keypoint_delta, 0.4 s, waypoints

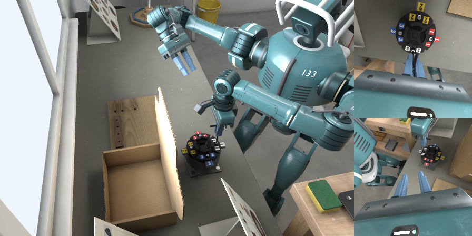R 52 601 832, 53 70 -48, -68 0 -74, 28. L 152 717 644, 0 100 -1, -17 1 99, 5. Base. Camera 878, 1 71 70, 100 -2 0

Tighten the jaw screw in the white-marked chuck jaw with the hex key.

R501500500499500498499500499 L501489500493501491508501507 B500500500
